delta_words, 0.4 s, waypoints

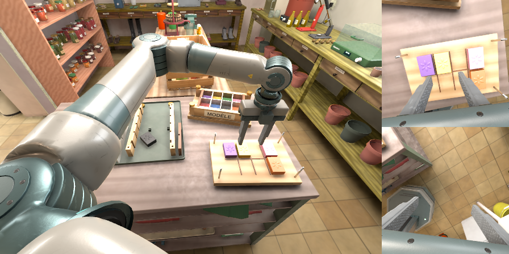R 524 395 17, 0 100 0, 83 0 -56, 128. L 214 464 395, 0 100 0, 100 0 0, 63. Base. Head 34 45. Camera 1426, 0 71 71, 100 0 0

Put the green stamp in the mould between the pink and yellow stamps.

R right 0 tipaway 0 L left 151 away 71 cw 1 open 19 B500500500
